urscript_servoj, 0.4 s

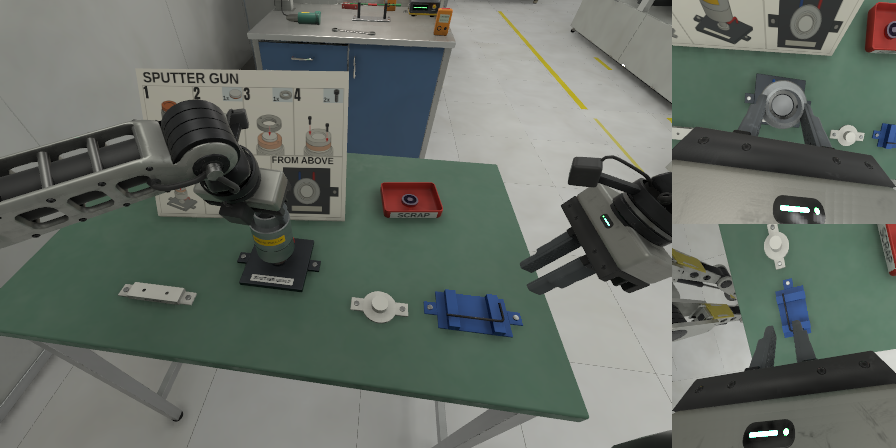R joints 12 118 -39 131 -55 39 -64, 287 -325 153, 14 40 -91, 94 -33 0, 24. L joints 75 25 -82 103 -122 79 52, 488 21 143, 39 -18 -90, -42 -91 0, 47. Torso joints 475. Base. Head -12 47. Camera 117 -16 498, 67 -14 -73, -21 -98 0
servoj([0.2155, 2.0612, -0.6802, 2.2792, -0.9553, 0.6889, -1.1238]) # right
rq_move(199) # right
servoj([1.3150, 0.4445, -1.4264, 1.7926, -2.1352, 1.3731, 0.9150]) # left
rq_move(147) # left
set_torso([0.475])
set_base([0.000, 0.000, 0.0000])
set_head([-0.2083, 0.8202])

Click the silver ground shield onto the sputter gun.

servoj([0.2085, 2.0548, -0.6697, 2.2721, -0.9567, 0.6957, -1.1196]) # right
servoj([1.2948, 0.4410, -1.4399, 1.7770, -2.1520, 1.3526, 0.9118]) # left
rq_move(170) # left
set_torso([0.474])
set_base([0.000, 0.000, -0.0001])
